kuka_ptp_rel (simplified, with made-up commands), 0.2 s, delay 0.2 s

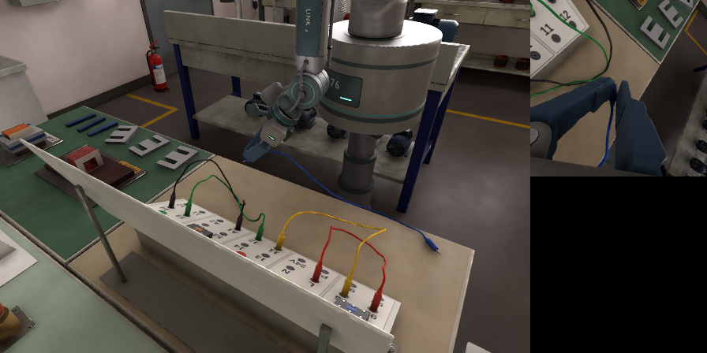R joints -18 58 121 -99 37 -15, 500 -1 942, 29 -53 -80, -77 -63 13, 10. Torso joints 405. Camera 917 609 1418, -48 -64 -60, -78 62 -4

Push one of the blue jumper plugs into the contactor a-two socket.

PTP_REL {A1 3.25, A2 -1.64, A3 -0.58, A4 -8.31, A5 -6.93, A6 -0.01}
GRIP(0.0)
